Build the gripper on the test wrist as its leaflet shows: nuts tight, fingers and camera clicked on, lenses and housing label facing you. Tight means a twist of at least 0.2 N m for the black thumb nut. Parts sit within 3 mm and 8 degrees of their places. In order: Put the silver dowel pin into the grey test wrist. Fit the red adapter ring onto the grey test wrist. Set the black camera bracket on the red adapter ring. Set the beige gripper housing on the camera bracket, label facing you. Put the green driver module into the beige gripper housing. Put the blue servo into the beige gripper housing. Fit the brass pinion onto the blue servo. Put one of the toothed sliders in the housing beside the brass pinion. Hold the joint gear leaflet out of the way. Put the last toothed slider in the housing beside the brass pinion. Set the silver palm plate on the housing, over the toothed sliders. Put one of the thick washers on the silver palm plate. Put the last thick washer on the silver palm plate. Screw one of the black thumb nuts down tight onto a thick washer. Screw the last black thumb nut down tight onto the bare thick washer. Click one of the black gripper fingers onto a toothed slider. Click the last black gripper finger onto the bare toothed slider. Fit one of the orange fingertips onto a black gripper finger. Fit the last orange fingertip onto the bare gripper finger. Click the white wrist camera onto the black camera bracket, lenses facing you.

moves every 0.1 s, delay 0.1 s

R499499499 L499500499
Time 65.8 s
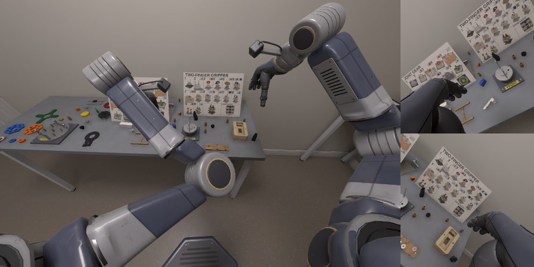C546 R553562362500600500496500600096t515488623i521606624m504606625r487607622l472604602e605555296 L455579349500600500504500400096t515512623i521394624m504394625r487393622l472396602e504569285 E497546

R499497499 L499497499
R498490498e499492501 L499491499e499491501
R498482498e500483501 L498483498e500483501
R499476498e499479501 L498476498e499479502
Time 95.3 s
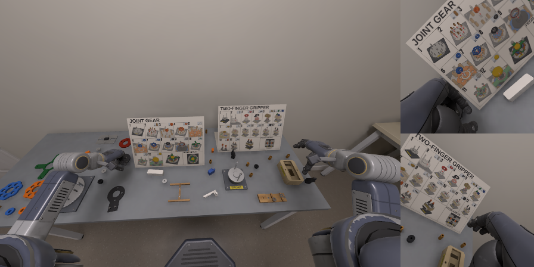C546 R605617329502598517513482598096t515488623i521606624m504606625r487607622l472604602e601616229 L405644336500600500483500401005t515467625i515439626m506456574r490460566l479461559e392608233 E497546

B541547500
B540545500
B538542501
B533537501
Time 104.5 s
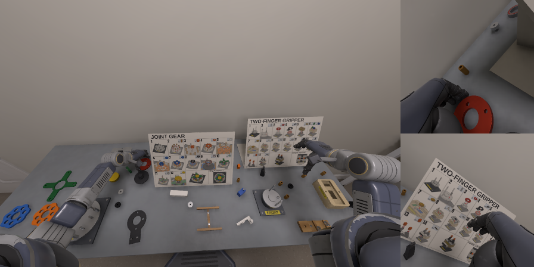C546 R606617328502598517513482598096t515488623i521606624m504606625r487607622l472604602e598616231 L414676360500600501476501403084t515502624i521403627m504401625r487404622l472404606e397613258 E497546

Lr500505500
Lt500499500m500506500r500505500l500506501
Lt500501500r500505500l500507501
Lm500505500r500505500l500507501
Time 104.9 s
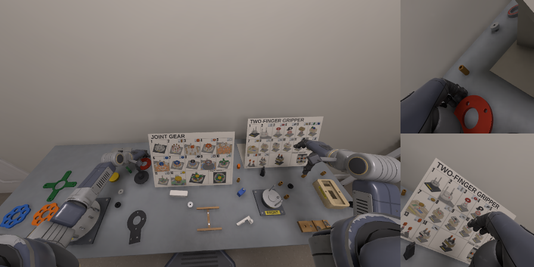C546 R606617328502598517513482598096t515488623i521606624m504606625r487607622l472604602e598616231 L413676360500600501476501403085t515501625i521398626m504404625r488410622l472410609e397613259 E497546

Lt500499500m500501500r500495500l500499500
Lt501493501i500501501m500502501l500490498
Lt501488501i500504501m500504501
Lt501485501i500505502
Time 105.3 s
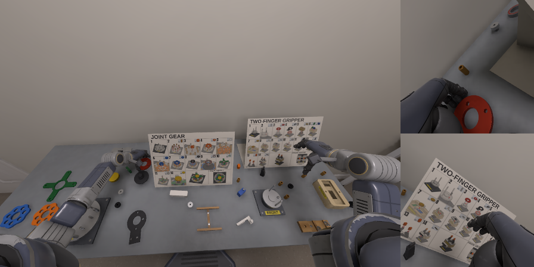C546 R606617328502598517513482598096t515488623i521606624m504606625r487607622l472604602e598616231 L413676360500600501476501403084t515501624i521398625m504405625r487408622l472411609e397612259 E497546

Lt500487500
Lm500507500
hold
Li500502500m500508500l500501500
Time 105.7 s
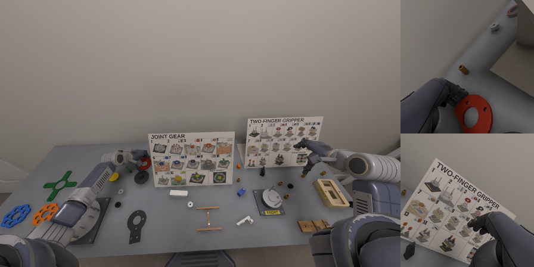C546 R606617328502598517513482598096t515488623i521606624m504606625r487607622l472604602e598616231 L413676360500600501476501403079t515498625i521402627m504404625r487407622l472405607e397612259 E497546

hold
L500501498
L499497498
L499489498
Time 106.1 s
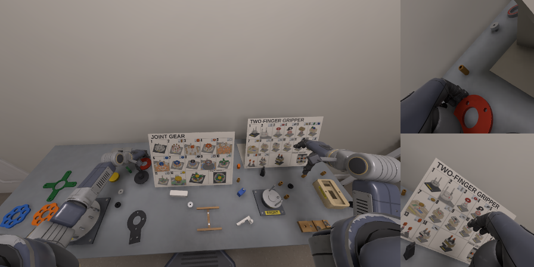C546 R606617328502598517513482598096t515488623i521606624m504606625r487607622l472604602e598616231 L414676360500600500476501403079t515498624i521403627m503405625r487407622l473409609e397612258 E497546

L500480498t500487501r500501500
L501470498
L501460496e488488498
L503458487e487489491
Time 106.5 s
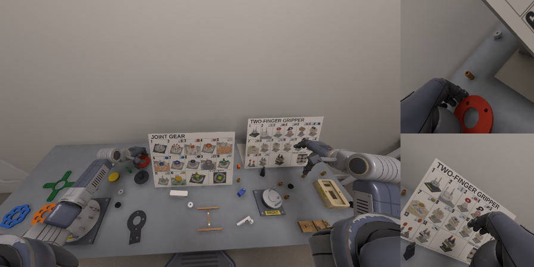C546 R606617328502598517513482598096t515488623i521606624m504606625r487607622l472604602e598616231 L414666359500600500476500403078t515498625i521404627m503405625r488407622l473410609e395611257 E497546

L509468471e493499476
L513478458e499507465
L515482452e504509461
L516483452e506508460
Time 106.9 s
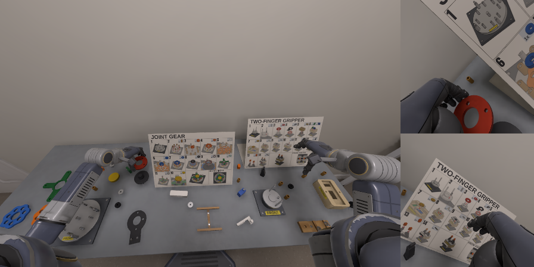C546 R606617328502598517513483598096t515488623i521606624m504606625r487607622l472604602e598616231 L418653345500600501476501403078t515498625i521404627m503405625r488407622l473410609e392610247 E497546

L516484453e508507461
L520486457499502499500e509505467
L531488467499505499500e507504481
L542492478499507500500
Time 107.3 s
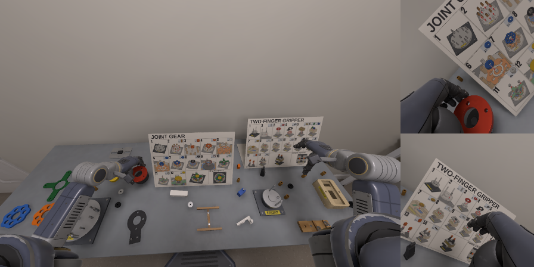C546 R606617328502598517513482598096t515488623i521606624m504606625r487607622l472604602e598616231 L426646326500600501475501403078t515498625i521404627m503405625r488408622l473409609e396614230 E497546

L548495487499509500500
L551496492499510500500
L551496494500511500500
L551496493500511499500
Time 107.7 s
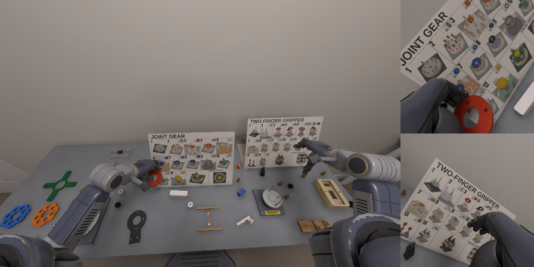C546 R606617328502598517513483598096t515488623i521606624m504606625r487607622l472604602e598616231 L447644321500600500462500408078t515498625i521404627m503405625r488408622l473409609e398616232 E497546

L551496493500510499500
L551496493500510499500
L551496493500510500500
L551496493501510500500
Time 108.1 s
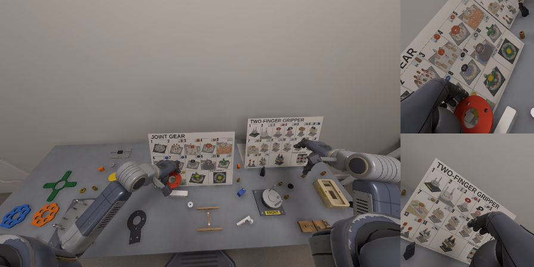C546 R606617328502598517513482598096t515488623i521606624m504606625r487607622l472604602e598616231 L470643318501600500447500415078t515498625i521404627m503405625r488408622l473409609e403620244 E497546

L551496493501511499500
L550496493500511499500
L550497493500510500500
L551497493501510500500e522495540
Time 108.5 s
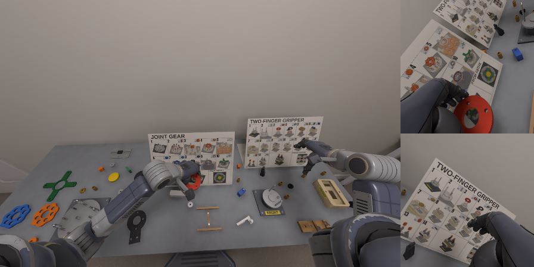C546 R606617328502598517513482598096t515488623i521606624m504606625r487607622l472604602e598616231 L493641316500600500434500425078t515498625i521404627m503405625r488408622l473409608e413623259 E497546

L551496493501510499500e523491541
L551495493501510499500t499487500m501507500e526490539
L551495493500511499500e530488537
L551496493500511499500e532486534
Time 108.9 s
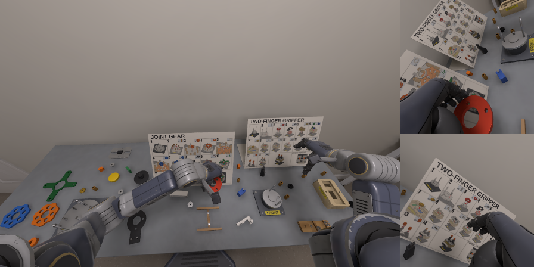C546 R606617328502598517513482598096t515488623i521606624m504606625r487607622l472604602e598616231 L516640313500600500424500436078t515498625i521404627m504405625r488408622l473409608e424620277 E497546

L550496493501510499500e534485531
L550496493501510499500e536483527
L550495494500510499500e538482523
L550495494500510499500e539482519
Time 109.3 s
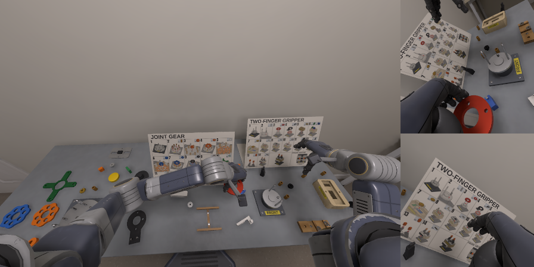C546 R605617328502598517513482598096t515488623i521606624m504606625r487607622l472604602e598616231 L538639310500600500414500448078t514498625i521404627m504405625r488408622l473409608e439614291 E497546

L550496493501511498500e540481515
L550496494501511498500
L550495494501510499500
L549495494501510499500
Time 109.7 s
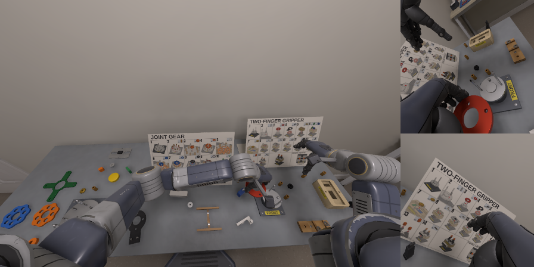C546 R605617328502598517513482598096t515488623i521606624m504606625r487607622l472604602e597616231 L561638307500600499407500463078t514498625i521404627m504405625r488408622l473408608e457605297 E497546

L548495495500510499500
L543497496500508499500
L532502497501506499500t501488500
L518507498501504499500
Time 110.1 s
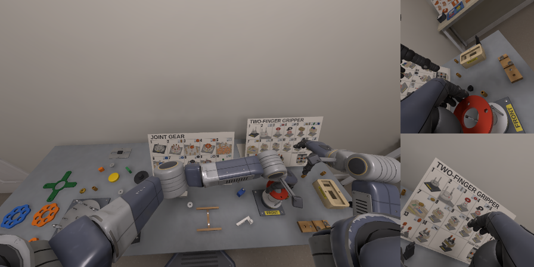C546 R605618328502598517513482598096t515488623i521606624m504606625r487607622l472604602e597616231 L581637304500600499403500476078t514498625i521404627m504405625r488408622l473408608e476597297 E497546

L507509500501502498500
L501508501
L498504500
hold
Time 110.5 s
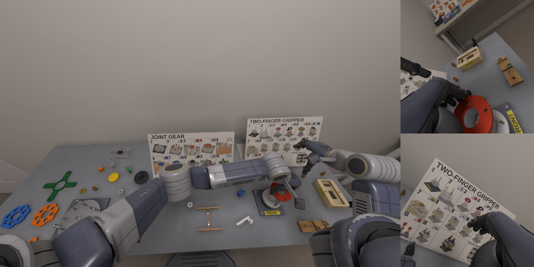C546 R605617328502598517513482598096t515488623i521606624m504606625r487607622l472604602e597616231 L585641304501600500402501479078t515498624i521404627m504405625r488408622l473408608e481596294 E497546

hold
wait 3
L498499500
hold
hold
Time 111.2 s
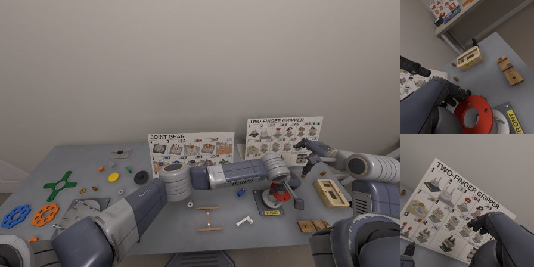C546 R605617328502598517513482598096t515488623i521606624m504606625r487607622l472604602e597616231 L585641304502600500402501479078t515498624i521404627m504405625r488408622l473408608e480596294 E497546

hold
L498499499499500500500
L497500499497500499500
L497502499497500499500
L497502500497500499500
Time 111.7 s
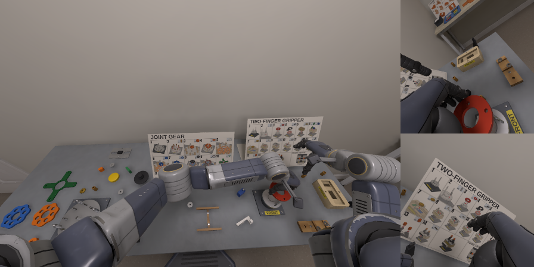C546 R605617328502598517513482598096t515488623i521606624m504606625r487607622l472604602e597616231 L584641304502600498402501479078t515498624i521404627m504405625r488408622l473407608e480597295 E497546

L498501499497500499500
L498501499497500499500e498499502
L498502499
L498503499t501487501
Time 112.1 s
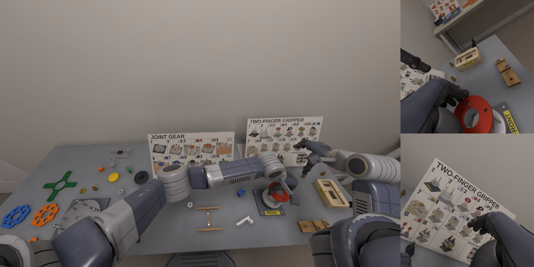C546 R605617328502598517513482598096t515488623i521606624m504606625r487607622l472604602e597616231 L584642304503600493402502478078t515498624i521404627m504405625r488408622l473407608e479597295 E497546

L499504498500500499500
L499504499
hold
hold
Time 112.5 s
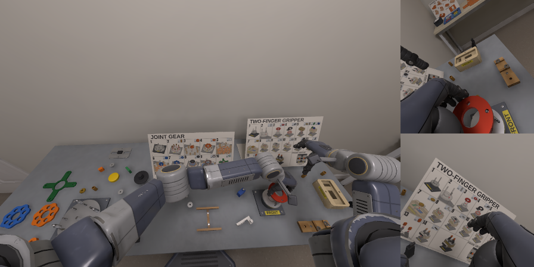C546 R605617328502598517513482598096t515488623i521606624m504606625r487607622l472604602e597616231 L584644304504600493402503479078t515497625i521404627m504405625r488408622l473407608e478598294 E497546

hold
L499506499
L499513499i500501500m500506500
L500517498r500501500l500499500
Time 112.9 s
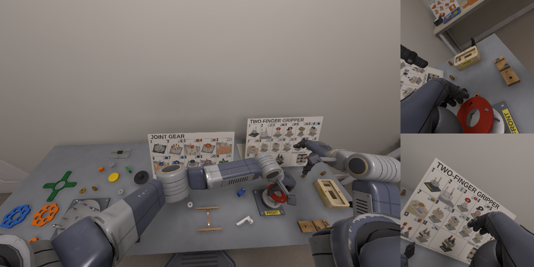C546 R605617328502598517513482598096t515488623i521606624m504606625r487607622l472604602e597616231 L583645305504600492402502478071t515495625i521407628m504411625r488408622l473407608e478599294 E497546

L501519498t500490499i500498499
L502520499
L501516499i500497499m500501500r500501500l500501500
L501507499t501489500
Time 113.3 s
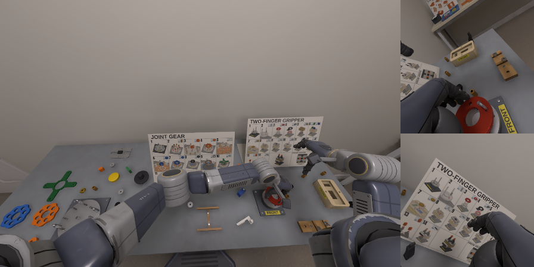C546 R605617328502598517513482598096t515488623i521606624m504606625r487607622l472604602e598616231 L583654304504600492402502478068t515494625i520410628m504411625r488408622l473407608e479601292 E497546

L500501499t501490500i500499499m500504500r500504500l500503501
Lt500493499i500501498m500506499r500505500l500504501
Lt499499500i501489497m500504500l500509501
Lt499499500i501489497m500505500r500505500
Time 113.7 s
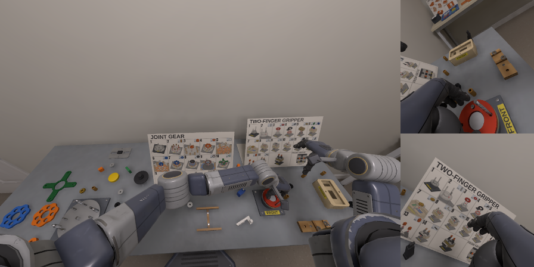C546 R605617328502598517513482598096t515488623i521606624m504606625r487607622l472604602e597616231 L583656304504600492402502478053t516481624i520412629m504415625r488412621l473410609e478602291 E497546

Lt500499500i501495498m500504500r500505500l500505500
Lt500498500i500502499m500505500r500505500l500505500
Lt500498500m500505500r500505500l500505500
Lt500498500i500504500m500504500r500505500l500505500
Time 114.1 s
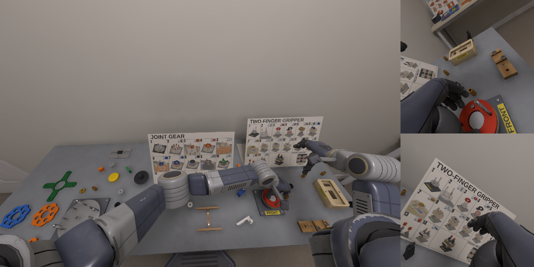C546 R605617328502598517513482598096t515488623i521606624m504606625r487607622l472604602e597616231 L583656304504600493402502478052t515480624i521405626m504421625r488418622l473418609e478602291 E497546

Lt500498500i500505500m500505500r500505500l500505500
Lt500498500i500506500m500504500r500505500l500505500
Lt500498500i500505500m500504500r500505500l500505500
Lt500497500i500505500m500504500r500505500l500505500
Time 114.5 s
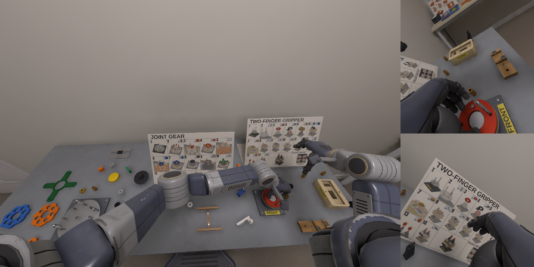C546 R605617328502598517513482598096t515488623i521606624m504606625r487607622l472604602e597616231 L583656304504600493402502478044t515478624i521410625m504426625r488424622l473425609e478602291 E497546

Li500505500m500504500r500505500l500505500
Lt500497500i500505500m500504500r500505500l500505500
Lt500497500i500505500m500504500r500505500l500505500
Lt500497500i500505500m500504500r500505500l500505500
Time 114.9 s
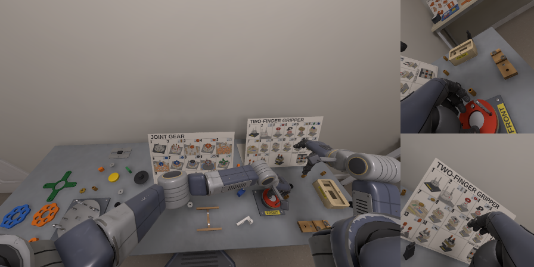C546 R605617328502598517513482598096t515488623i521606624m504606625r487607622l472604602e597616231 L583656304504600493402502478036t515475624i521416625m504431625r488430622l472431609e478602291 E497546

Lt500496500i500505500m500504500r500505500l500505500
Lt500496500i500505500m500504500r500505500l500505500
Lt500496500i500505500m500504500r500505500l500505500
Lt500496500i500505500m500504500r500505500l500505500
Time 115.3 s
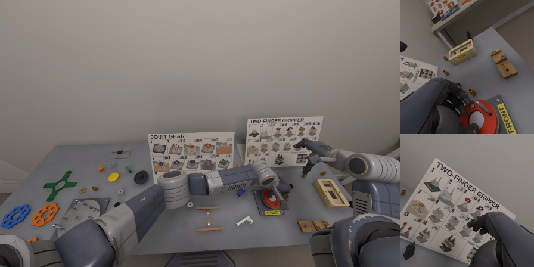C546 R605617328502598517513482598096t515488623i521606624m504606625r487607622l472604602e597616231 L583656304504600493402502478026t515471624i521422625m504436625r488436622l472438609e478602291 E497546

Lt500496500i500505500m500504500r500501500l500505500
L499499499t500496500i500505500m500504500r500499500l500505500
Lt500496500i500505500m500504500l500505500
Lt500496500i500505500m500504500
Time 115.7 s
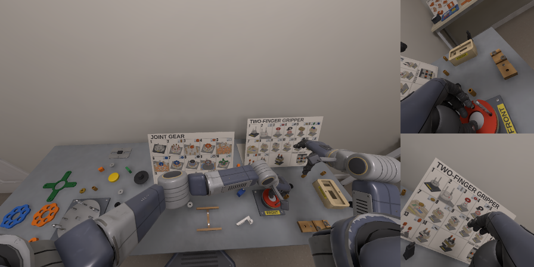C546 R605617328502598517513482598096t515488623i521606624m504606625r487607622l472604602e597616231 L584656304504600493402502479016t515466624i521429625m504441625r488438622l472444609e478602291 E497546

Lt500496500i500505500m500505500
Lt499496500i500505500m500505500
Lt499496500i500505500m500505500
Lt500495500i500505500
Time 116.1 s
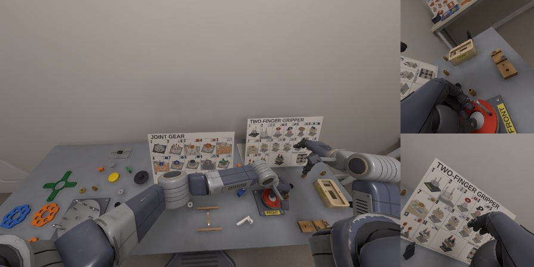C546 R605617328502598517513482598096t515488623i521606624m504606625r487607622l472604602e597616231 L584656304504600492402502478006t515462625i521435625m504446625r488437622l472447609e479602291 E497546

Lt500510500i501500500m500488500r500499500l500490500
Lt500519500i500490500m500480501r500491500l500480500
Lt500527500i500481500m500472500r500482500l500476501
Lt500528500i500475500m500474500r500476500l500473500
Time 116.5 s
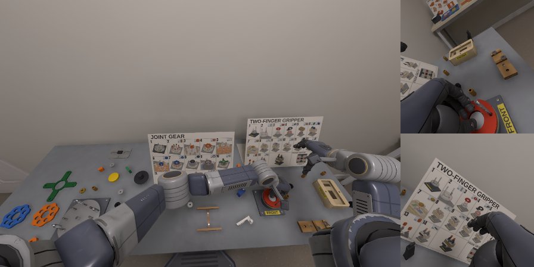C546 R605617328502598517513482598096t515488623i521606624m504606625r487607622l472604602e597616231 L584656304504600493402502478015t515467625i521436625m504439625r488435622l472438609e479602291 E497546

Lt500528500i500474500m500474500r500478500l500476497
Lt500525499i500477500m500476500r500478500l500481495
Lt500516499r500486499l501487495
Lm500492499r500491499
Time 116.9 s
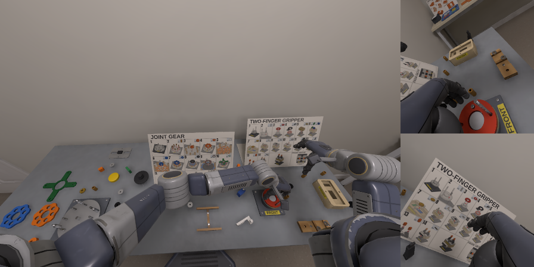C546 R605617328502598517513482598096t515488623i521606624m504606625r487607622l472604602e597616231 L584656304504600493402502478082t515502625i521403626m504406626r488406623l472407608e479602291 E497546

Ll500495498
Ll500498499
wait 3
Ri498500500m500487500r500495501
Ri496500500m500461491r500472499l501485506
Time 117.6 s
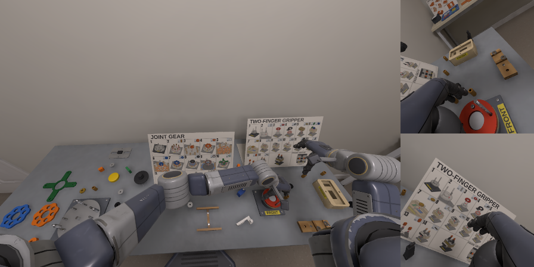C546 R605617328502598517513482598096t515488623i521606624m504606625r487607622l472604602e597616231 L584656304504600493402502478095t515509624i521399626m504398625r487397622l472398604e479602291 E497546

Ri495500500m501443468r501440477l505454502
Rm502453453r502441452l507437478
Ri498500500m502476459r505465447l506452454
Rr502492467l504480457
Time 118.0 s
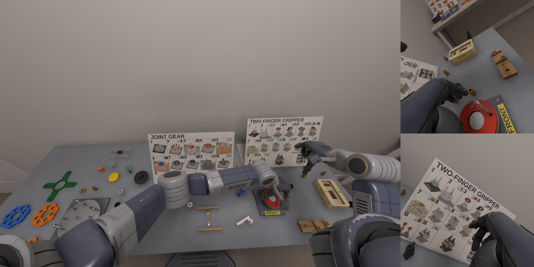C546 R605617328502598517513482598074t515488623i516605624m505549596r488548600l474558604e597616231 L584656304504600493402502478095t515509624i521399626m504398625r487397622l472398604e479602291 E497546

hold
Rr500500497l501500496
Rt500506501i500494501l501501497 L499496499
Rt500512501i500489501 L499489499
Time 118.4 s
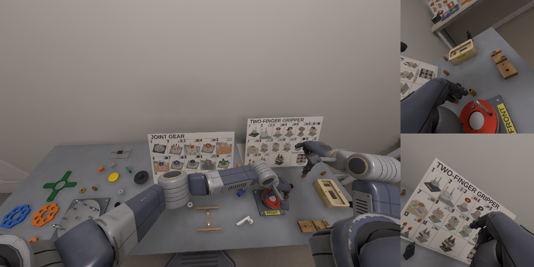C546 R605617328502598517513482598072t515488623i516605624m506543575r490540567l478538562e597616231 L584656304504600493402502478095t515509624i521399626m504398625r487397622l472398604e479602291 E497546

Rt500513501i500488501l500501498 L499480499
Rt500511498i499487493 L499470499
Rt500511492i500486487 L497463499
Rt500513484i500487483 L492460499500499500500
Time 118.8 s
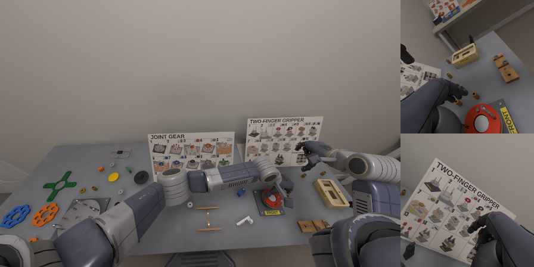C546 R605617328502598517513482598050t515502624i515591624m506543574r490540566l479539560e597616231 L584647304504600493402503478095t515509624i521399626m504398625r487397622l472398604e478600293 E497546

Rt500510485i501490489 L482465500500496500500
Rt501511489i501490495 L465479502501492500500e470506510
Rt500505498i500501500 L452491501501489500500e459515507
Rt501510497i501493497m500500498r500501498l500500498 L447495501501489500500e456519500
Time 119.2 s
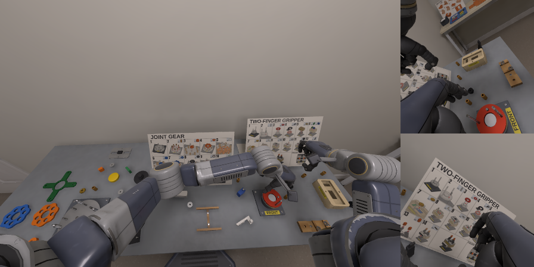C546 R605617328502598517513482598028t516516608i516575608m506543574r490540566l479539560e597616231 L575633305505600494404503472095t515509624i521399626m504398625r487397622l472398604e470599298 E497546

Rt500504499i500497499m500501500r500501500l501500500 L447496502501489500500e458519495
Rl501500500 L448496502501488500500e460519491
Rm500500501r500500501l500500501 L448497501500488500500e461519488
L448496501500489500500e463517484
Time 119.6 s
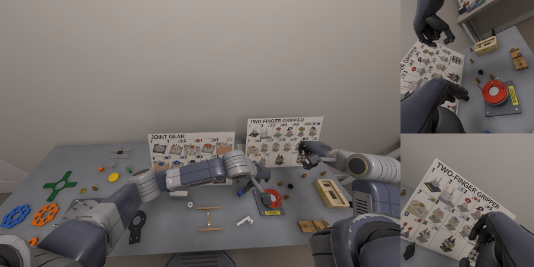C546 R605617328502598517513482598019t516523606i517570607m506544574r490541566l479539559e598616231 L553631307508600497411505455095t515509624i521399626m504398625r487397622l472398604e452608296 E497546

Rt501507498i502491497m500500498r500500498l500500499 L448496501501489501500e465516481
Rt501500500i500500501m499500500r500499500l501500500 L447496502501488501500e466516477
Rt501500501i500502501m500500501l501500500 L447497502501489500500e468516473
Rt500497501m500500501r500500501l500500501 L448496502501489500500e470515470
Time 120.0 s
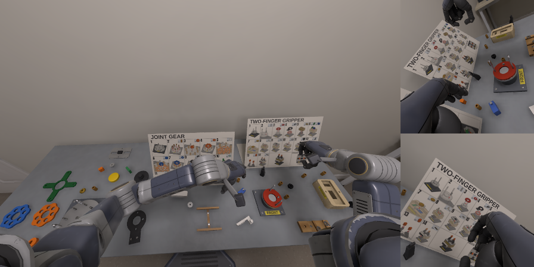C546 R605617328502598517513482598013t517527605i518565606m506544573r490540565l479539559e598616231 L530629308509600500420507440095t515509624i521399626m504398625r487397622l472398604e435616287 E497546

L448496501501488500500e473514466
L448496501501488501500
L448497502501489501500
L448497502501489501500
